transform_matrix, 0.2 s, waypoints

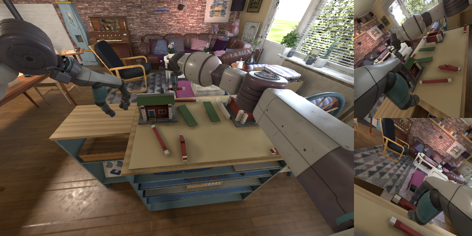R 1036 -78 975, 0 0 -100, 100 -7 0, 15, tips 21 41 153, 30 76 154, 6 76 154. L 601 176 1133, 0 0 -100, -76 65 0, 31, tips 21 -32 153, 30 -83 155, 6 -83 155. Base. Head -6 42. Camera 213 -9 1415, 74 -8 -67, -11 -99 0
right matrix: 0.072 0.997 0.000 1.036 0.997 -0.072 -0.002 -0.078 -0.002 0.000 -1.000 0.975; gripper: 0.015; thumb: 0.021 0.041 0.153; index: 0.030 0.076 0.154; middle: 0.006 0.076 0.154
left matrix: -0.649 -0.761 0.001 0.601 -0.761 0.649 -0.001 0.176 0.000 -0.001 -1.000 1.133; gripper: 0.031; thumb: 0.021 -0.032 0.153; index: 0.030 -0.083 0.155; middle: 0.006 -0.083 0.155
base: 0.000 0.000 0.000
head: -0.106 0.735

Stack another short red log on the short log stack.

right matrix: 0.063 0.998 0.000 1.034 0.998 -0.063 -0.002 -0.137 -0.002 0.000 -1.000 0.984; gripper: 0.000; thumb: 0.023 0.056 0.148; index: 0.030 0.066 0.151; middle: 0.006 0.070 0.152
left matrix: -0.649 -0.761 0.000 0.601 -0.761 0.649 0.000 0.176 0.000 0.000 -1.000 1.133
